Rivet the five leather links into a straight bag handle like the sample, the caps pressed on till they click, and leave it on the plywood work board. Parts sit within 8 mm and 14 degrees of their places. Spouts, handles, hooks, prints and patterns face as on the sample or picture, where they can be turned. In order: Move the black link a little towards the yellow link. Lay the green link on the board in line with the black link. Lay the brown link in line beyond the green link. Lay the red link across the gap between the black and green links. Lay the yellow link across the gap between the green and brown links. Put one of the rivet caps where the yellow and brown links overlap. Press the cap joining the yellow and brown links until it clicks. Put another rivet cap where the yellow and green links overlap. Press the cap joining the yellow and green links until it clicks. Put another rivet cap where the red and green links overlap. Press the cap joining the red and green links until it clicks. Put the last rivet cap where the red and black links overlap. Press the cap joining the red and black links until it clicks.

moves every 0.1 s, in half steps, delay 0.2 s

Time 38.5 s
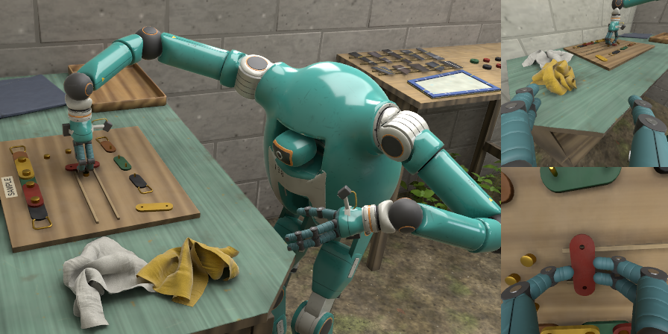C528 R402707615500600500545500411025t500477630i512519631m488519631e437636680 L544687531408533519523508597126t500575645i512426647m488426647e664690545

R509466500500488500500
R520464502500474500500
R536476505500454500500
R551490508500436500500
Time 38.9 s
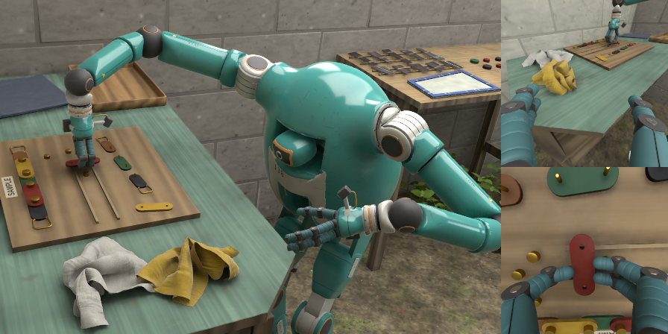C528 R403703615500600500549500413025t500477630i512519631m488519631e437635681 L544687531408533519523508597126t500575645i512426647m488426647e664690545

R559498510500424500500
R563500510498420499500
R564500509500420500500
R562500508500420500500
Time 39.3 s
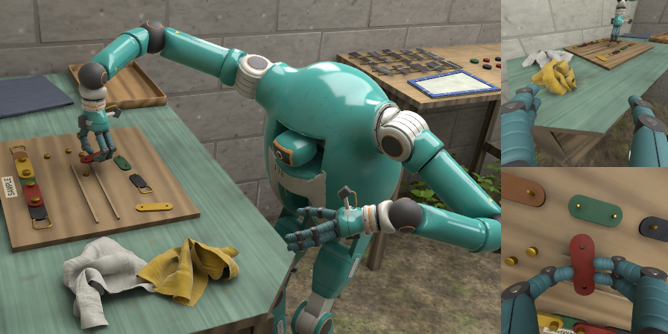C528 R413699616500600500581500442025t500477630i512519631m488519631e439633687 L544687531408533519523508597126t500575645i512426647m488426647e664690545

R562500508500420500500
R561502509500420500500
R561504509500422500500e508488514
R555508508501428498500
